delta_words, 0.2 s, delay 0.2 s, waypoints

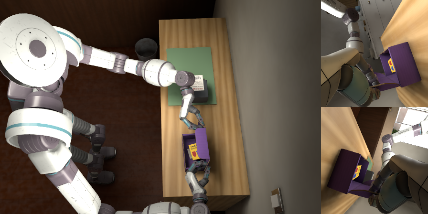R 170 1451 341, 61 36 71, -76 0 65, 0, tips 21 45 152, 30 62 153, 7 66 153. L 156 1452 558, 70 38 -61, 66 0 75, 0, tips 21 -45 152, 29 -62 153, 6 -66 152. Base. Camera 2393, -3 91 42, 100 3 0

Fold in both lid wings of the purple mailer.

R left 11 down 3 away 19 tipaway 1 cw 18 tipright 1t502514496i499491496m499497498 L left 9 down 2 near 21 ccw 18 tipright 1t503485496i500508496m500502499 B500500500
